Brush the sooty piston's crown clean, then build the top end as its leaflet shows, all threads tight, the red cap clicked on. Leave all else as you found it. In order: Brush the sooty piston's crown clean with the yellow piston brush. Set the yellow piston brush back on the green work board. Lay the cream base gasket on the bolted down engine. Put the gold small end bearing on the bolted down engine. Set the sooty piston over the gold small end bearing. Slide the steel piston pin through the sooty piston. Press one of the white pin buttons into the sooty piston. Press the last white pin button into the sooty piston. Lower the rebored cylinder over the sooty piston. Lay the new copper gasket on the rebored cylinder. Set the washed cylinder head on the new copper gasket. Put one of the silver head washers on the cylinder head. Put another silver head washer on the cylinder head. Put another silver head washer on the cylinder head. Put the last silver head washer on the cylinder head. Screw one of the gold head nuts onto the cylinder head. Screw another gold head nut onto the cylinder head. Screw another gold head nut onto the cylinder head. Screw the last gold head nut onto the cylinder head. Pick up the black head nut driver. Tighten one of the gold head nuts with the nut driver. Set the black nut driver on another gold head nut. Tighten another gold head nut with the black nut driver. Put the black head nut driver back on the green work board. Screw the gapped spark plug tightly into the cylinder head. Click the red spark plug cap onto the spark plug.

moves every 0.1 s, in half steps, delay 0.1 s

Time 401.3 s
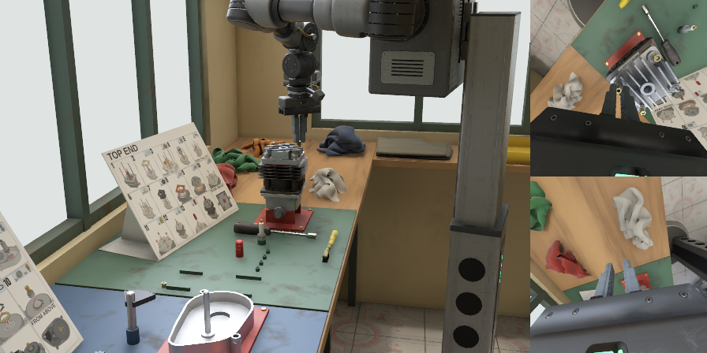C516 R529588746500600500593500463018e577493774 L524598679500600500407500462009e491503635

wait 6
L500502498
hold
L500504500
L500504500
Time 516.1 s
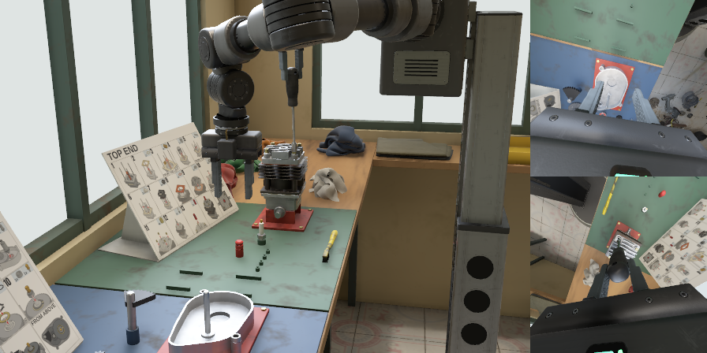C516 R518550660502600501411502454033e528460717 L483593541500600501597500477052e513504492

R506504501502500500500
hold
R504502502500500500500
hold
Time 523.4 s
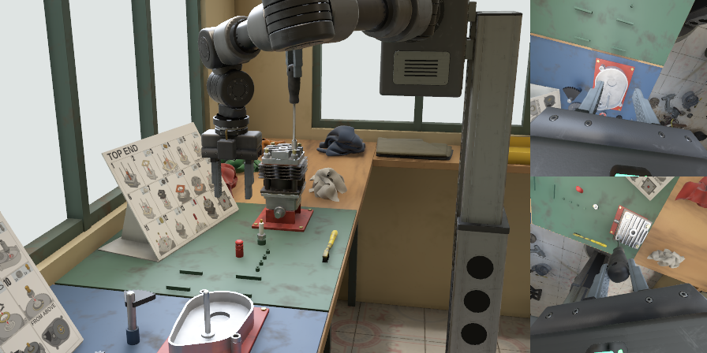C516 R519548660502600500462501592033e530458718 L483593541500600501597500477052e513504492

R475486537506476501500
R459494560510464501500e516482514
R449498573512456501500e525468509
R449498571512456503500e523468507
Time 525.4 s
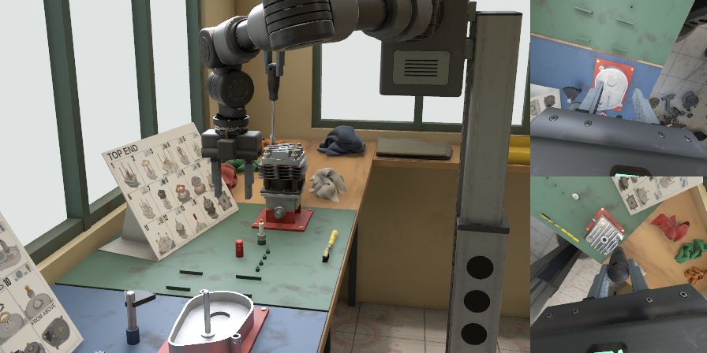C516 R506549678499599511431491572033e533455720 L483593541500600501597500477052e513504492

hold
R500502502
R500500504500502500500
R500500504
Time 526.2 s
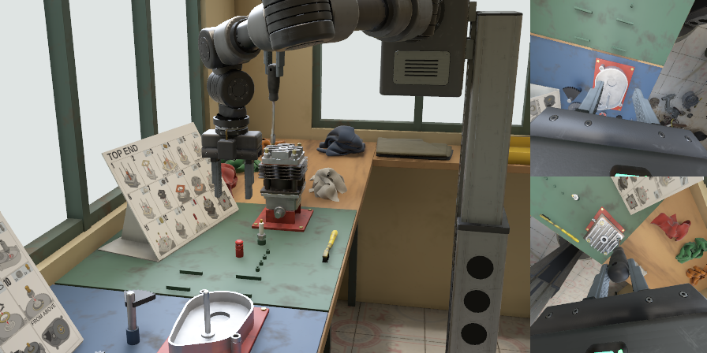C516 R506550678499599510432492573033e533456722 L483593541500600501597500477052e513504492

R497500506502504502500
R499500506502512502500
R500500504502522504500
R500502502502522504500
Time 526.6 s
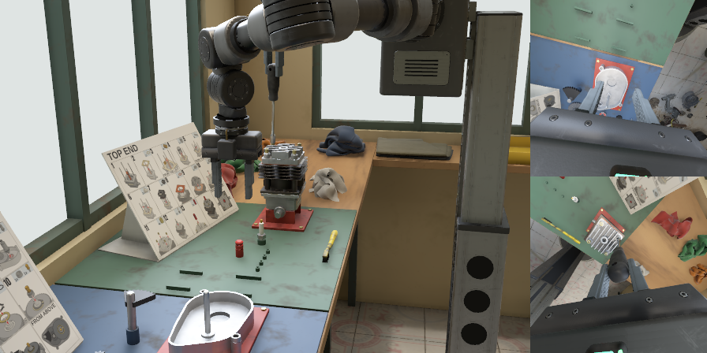C516 R506550679500600509436493577033e533456723 L483593541500600501597500477052e513504492

R500502502504518502500
R500502500504512502500
R500502500502510502500
R500502502502506502500
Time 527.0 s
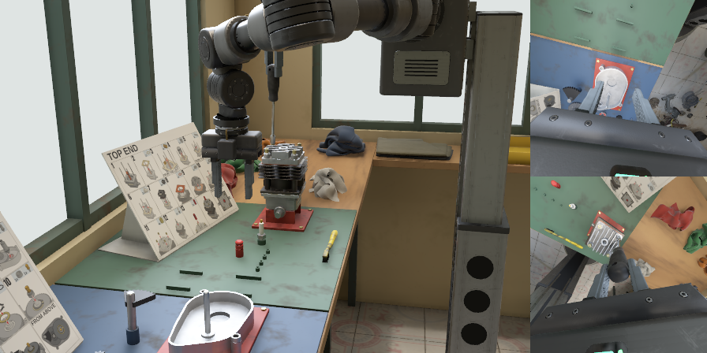C516 R506550679500600509446492584033e533457723 L483593541500600501597500477052e513504492

R500500502
hold
hold
hold
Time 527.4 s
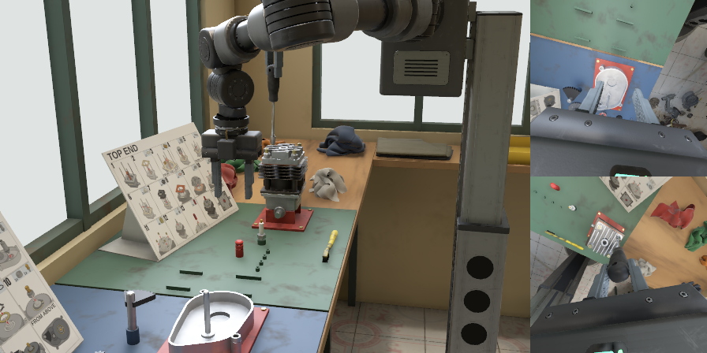C516 R506550679500600509447492585033e532457723 L483593541500600501597500477052e513504492

R497498508498500500500
R496498514494500499500
R496500520488500499500
R495500522488500499500
R496502516
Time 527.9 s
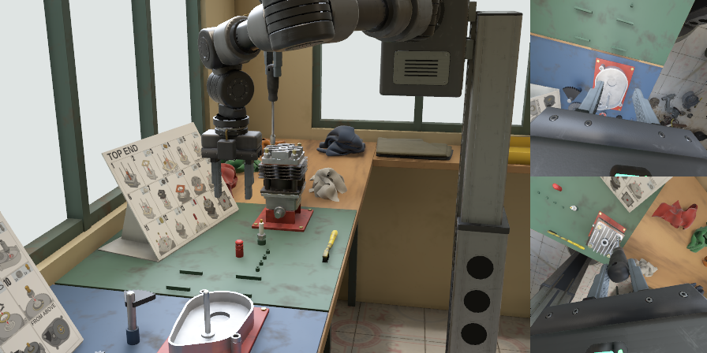C516 R505550681501600505447496585033e534458727 L483593541500600501597500477052e513504492

R497502508496500500500
R498502504
R498502502500500500500
R500502502
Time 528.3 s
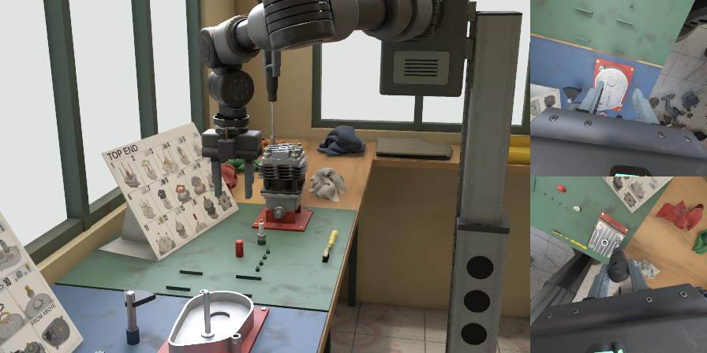C516 R505551683502600501447500585033e535459731 L483593541500600501597500477052e513504492

hold
hold
R500500502500500500500
hold
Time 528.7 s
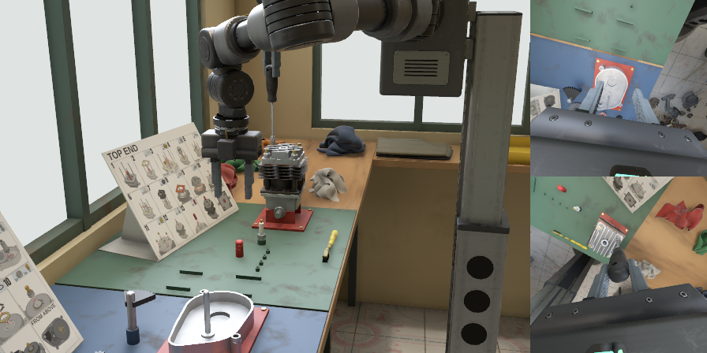C516 R504551683502600500447501585033e535460732 L483593541500600501597500477052e513504492

hold
R500498500500514500500
R500498500500526500500
R502498502500536500500
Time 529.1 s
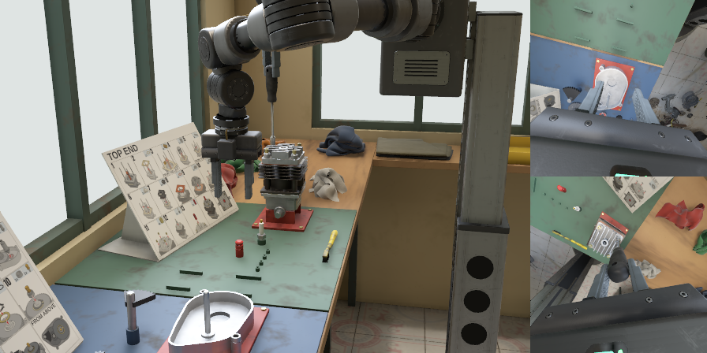C516 R504551683502600500449501586033e535460732 L483593541500600501597500477052e513504492

R502500502500538500500
R502500502500540500500e502500502
R500500500500538498500
R500500500500530498500
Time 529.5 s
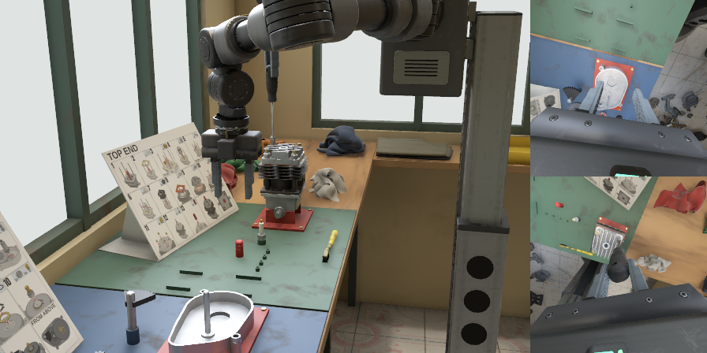C516 R504551683502600499473501596033e535461733 L483593541500600501597500477052e513504492

R500500500500522498500
R500500500500518500500
R500500500500516500500
R500500500500514500500
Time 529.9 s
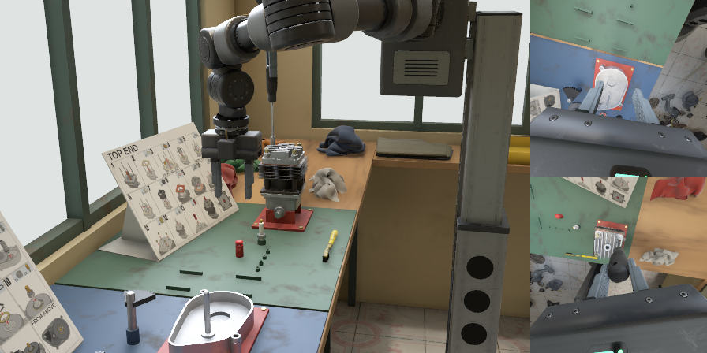C516 R504551683502600499485501599033e535461733 L483593541500600501597500477052e513504492

R500500502500514500500
R500500502500516500500
R500500502500516500500
R500500500500514500500
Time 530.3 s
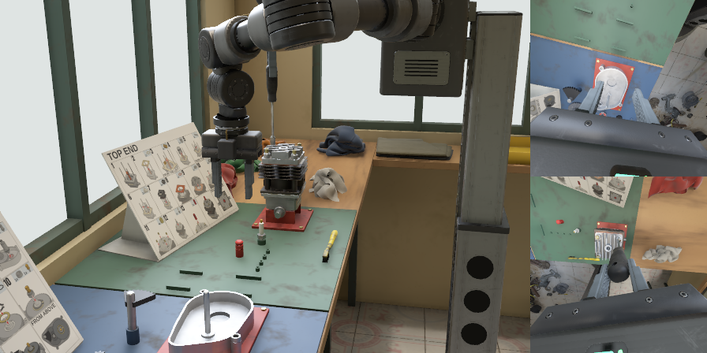C516 R505551683502600499493501600033e535461733 L483593541500600501597500477052e513504492

R500500500500514500500
R500500500500516500500
R500500502500516498500
R500500502500516498500
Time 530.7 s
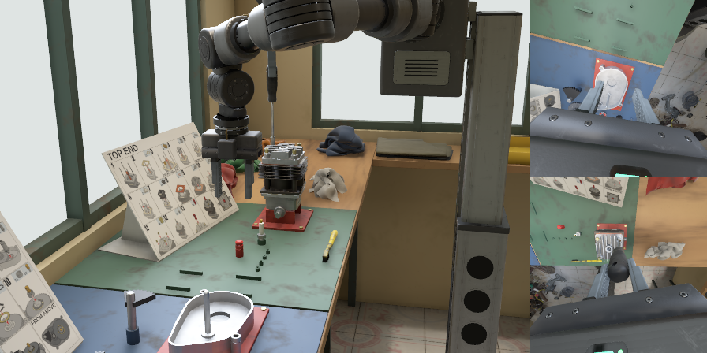C516 R505551683502600499502501600033e535462734 L483593541500600501597500477052e513504492

R500500502500516500500
R500500502500516500500
R500500502500516500500
R498500500500514500500
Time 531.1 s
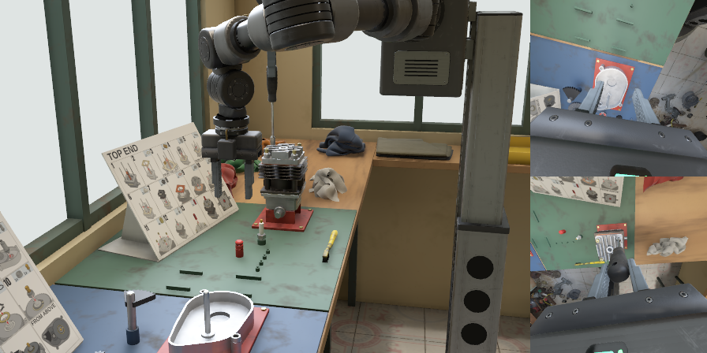C516 R505551683502600499510501600033e535462734 L483593541500600501597500477052e513504492

R500500500500516500500
R500500500500516500500
R500500502500498500500
hold
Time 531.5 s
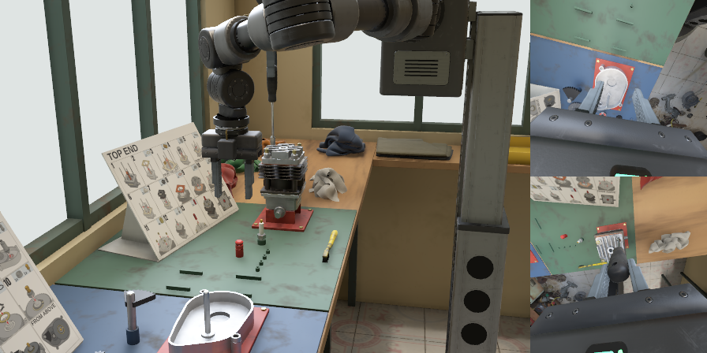C516 R505551683502600499517501599033e535463734 L483593541500600501597500477052e513504492

hold
hold
hold
R500498500502498500500
R500498500502494500500
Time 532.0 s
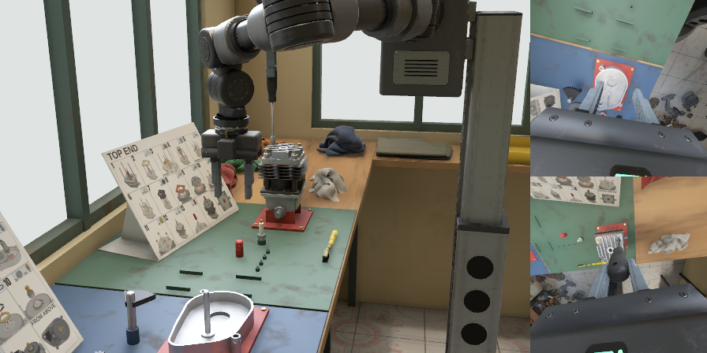C516 R505551683502600498514501599033e535463734 L483593541500600501597500477052e513504492

R500494500
R502492500500496500500
R502488500500498500500
R502488500
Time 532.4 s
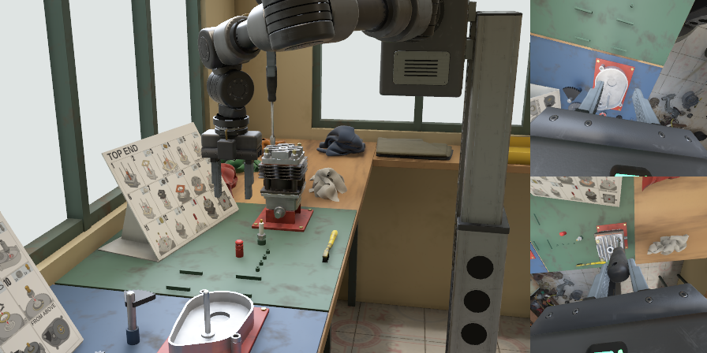C516 R504550683502600499511501599033e535462734 L483593541500600501597500477052e513504492

R500490500500498500500
R500492500500498500500
R500494500
hold
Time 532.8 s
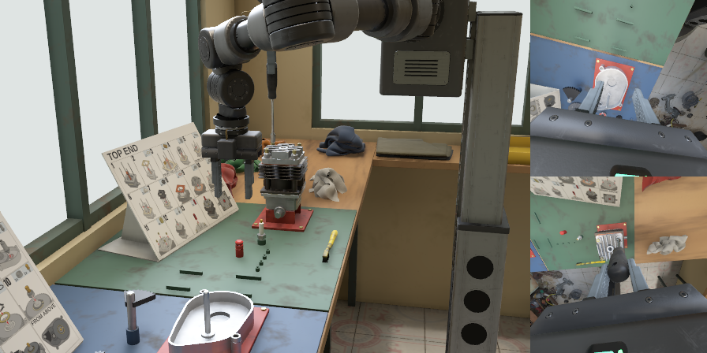C516 R505549683502600499510501600033e535461734 L483593541500600501597500477052e513504492

hold
hold
R500490500
R502482500500496500500
R504480498500480500500
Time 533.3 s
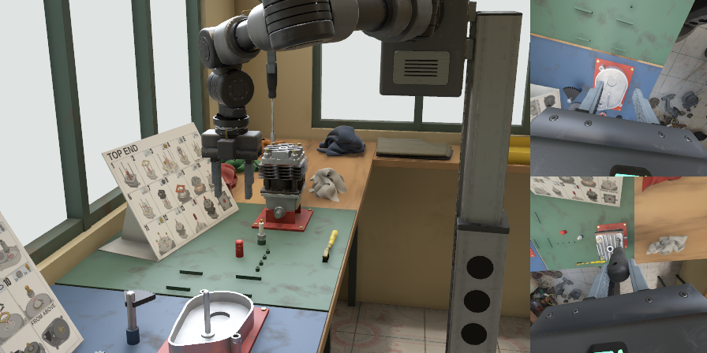C516 R505548683502600499509501600033e536461734 L483593541500600501597500477052e513504492

R510488497498462500500
R515496496498440498500
R517498496498426498500
R519500494498418498500e505486493
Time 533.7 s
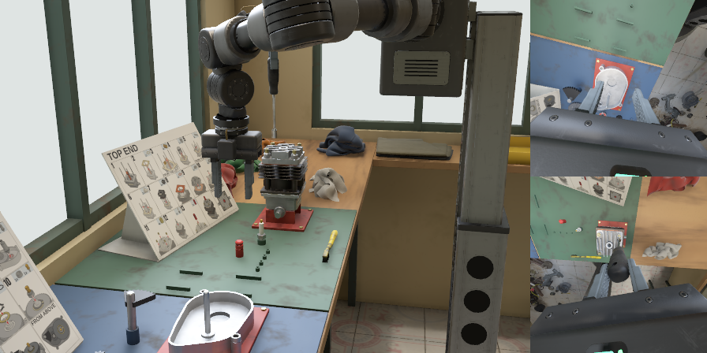C516 R506545683503600499488502599033e537459734 L483593541500600501597500477052e513504492

R519498494496414498500e507484493
R521498494496412496500e507484493
R521498494496412498500e505488495
R521500494496414498500e505490495
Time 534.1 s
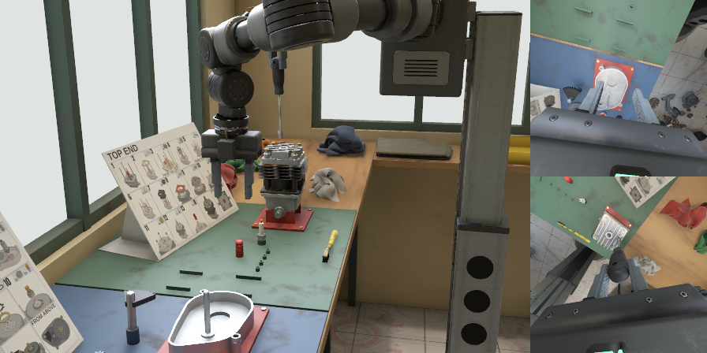C516 R509545682505600499437504578033e538456733 L483593541500600501597500477052e513504492

R521500494494412497500e505490495
R521500494495412495500
R519498494495412495500
R519500494495414495500
